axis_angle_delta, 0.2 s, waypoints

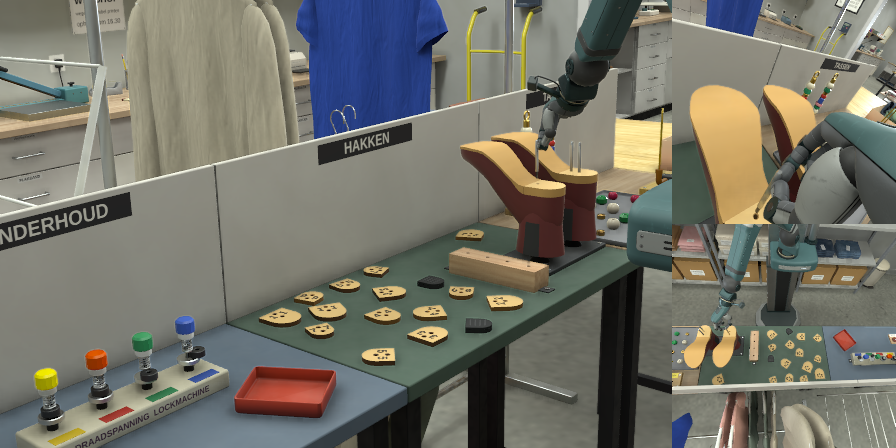R 569 -354 1046, 30 12 -95, 51 -86 5, 0, tips 18 36 107, 19 51 108, 7 45 62. Base. Camera -359 1305 1440, 64 -71 -28, -75 -66 -4

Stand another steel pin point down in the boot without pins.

position: -0.3 -0.2 -1.2; rotation: -0.04 -0.57 -0.82 1.2; thumb: 0.1 1.0 -0.6; index: 0.2 -0.9 -0.6; middle: 0.0 -0.1 0.0
